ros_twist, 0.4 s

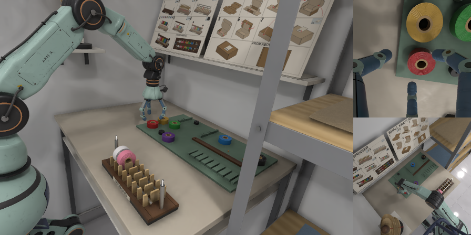R 519 91 59, 1 0 -100, -29 -96 0, 74, tips 0 -45 147, 39 22 147, -39 22 146. Base. Camera -11 -727 450, 60 71 -37, 78 -62 8

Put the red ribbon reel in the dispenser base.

twist: {linear: {x: 0.002, y: -0.003, z: -0.048}, angular: {x: 0.00, y: 0.00, z: 0.00}}
gripper: {position: 0.065}
thumb: {thumb_x: 0.000, thumb_y: 0.012, thumb_z: 0.000}
index: {index_x: -0.010, index_y: -0.007, index_z: 0.000}
middle: {middle_x: 0.010, middle_y: -0.005, middle_z: 0.000}
cmd_vel: {linear: {x: 0.000, y: 0.000}, angular: {z: 0.000}}
